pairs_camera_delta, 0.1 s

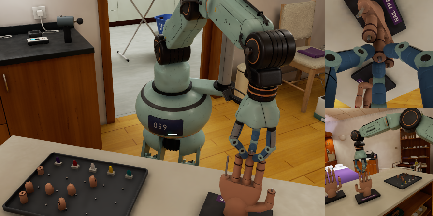R 206 104 772, -1 87 49, 99 -6 12, 13, tips 0 -14 146, 13 8 146, -12 7 146. Base. Camera 684, 1 -88 -48

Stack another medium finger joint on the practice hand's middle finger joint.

position x=+0 y=+0 z=+0 grip=-13 thumb thumb_x=+0 thumb_y=+6 thumb_z=-3 index index_x=-9 index_y=-6 index_z=-5 middle middle_x=+8 middle_y=-4 middle_z=-5 | base forward=+0 left=+0 turn_left=+0.0
